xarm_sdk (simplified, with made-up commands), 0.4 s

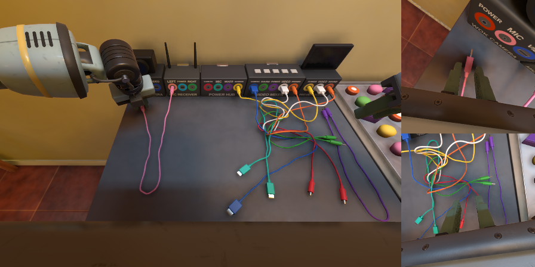R 416 -346 183, 34 1 -94, 1 -100 0, 27. L 588 204 28, 32 13 -94, 38 -92 0, 24. Base. Head 0 55. Camera 194 0 428, 57 0 -82, 0 -100 0
right.set_servo_cartesian([415.7, -345.8, 182.7, -179.7, -20.0, 0.2])
right.set_gripper_position(207)
left.set_servo_cartesian([588.4, 204.5, 28.0, -179.9, -20.0, 22.4])
left.set_gripper_position(185)
base.move(0.0, 0.0, 0.0)
head.move(0.1, 55.3)

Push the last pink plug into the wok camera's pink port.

right.set_servo_cartesian([415.9, -345.8, 183.3, -179.8, -20.1, 0.2])
left.set_servo_cartesian([594.0, 206.8, 13.7, -180.0, -20.2, 22.4])
head.move(0.0, 55.2)
